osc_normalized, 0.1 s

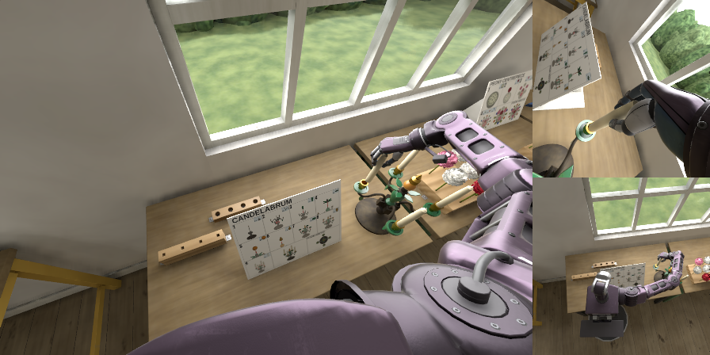R 450 -473 328, 0 0 -100, 54 84 0, 13, tips 14 26 105, 18 55 106, 3 50 105, -8 34 56, -18 33 50. Base. Camera 121 -18 832, 56 -11 -82, -19 -98 0

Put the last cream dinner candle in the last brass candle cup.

[0.004, 0.005, -0.015, 0.000, 0.000, 0.000, 1.00, 0.000, 0.000, 0.000, 0.000, 0.000, 0.000, 0.000, 0.000, 0.000, 0.000, 0.000, 0.000, 0.000, 0.000, 0.000, 0.000, 0.000, 0.000]
